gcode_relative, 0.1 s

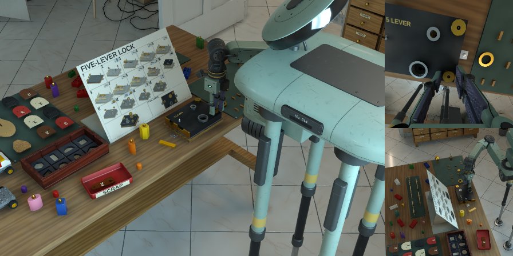R 518 -88 863, 0 0 -100, 18 -98 0, 31. Base. Camera -488 1015 1960, 56 -54 -63, -70 -71 0

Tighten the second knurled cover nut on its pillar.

G91 G1 X0.0 Y0.0 Z0.0 A0.0 B0.1 C12.1 S30.9
